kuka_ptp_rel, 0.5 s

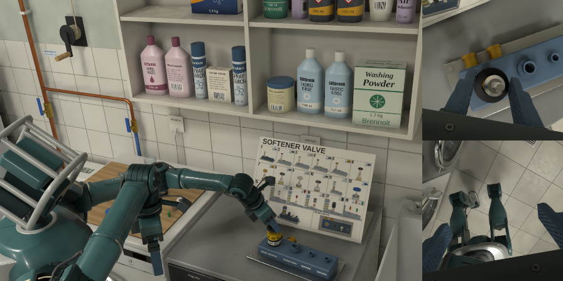R joints 152 43 -110 111 -41 98 -116, 311 -165 345, 0 0 -100, 0 -100 0, 110. L joints 87 16 -81 58 -121 78 54, 693 136 125, 49 10 -87, 20 -98 0, 42. Torso joints 364. Base. Camera 322 -1096 1092, 14 88 -45, 98 -20 -9

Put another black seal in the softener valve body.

L: PTP_REL {A1 -1.21, A2 0.06, A3 -0.49, A4 0.04, A5 -0.62, A6 -1.20, A7 0.56}
L: GRIP(55.7)
